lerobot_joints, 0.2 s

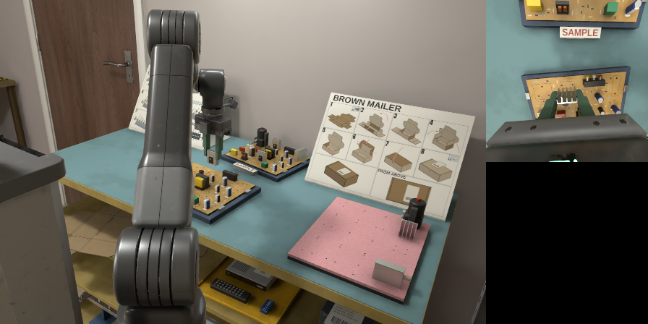R joints -35 52 56 0 72 39, 616 315 93, 0 0 -100, -6 -100 0, 36. Torso joints 391. Base. Camera -286 -362 568, 77 49 -41, 54 -84 3
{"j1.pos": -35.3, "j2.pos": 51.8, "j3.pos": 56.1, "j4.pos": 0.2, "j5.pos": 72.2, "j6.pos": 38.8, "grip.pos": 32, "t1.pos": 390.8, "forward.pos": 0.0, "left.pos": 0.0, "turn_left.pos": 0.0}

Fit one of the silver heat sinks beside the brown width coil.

{"j1.pos": -35.3, "j2.pos": 51.8, "j3.pos": 56.1, "j4.pos": 0.2, "j5.pos": 72.2, "j6.pos": 39.3, "grip.pos": 26, "t1.pos": 390.8, "forward.pos": 0.0, "left.pos": 0.1, "turn_left.pos": 0.0}
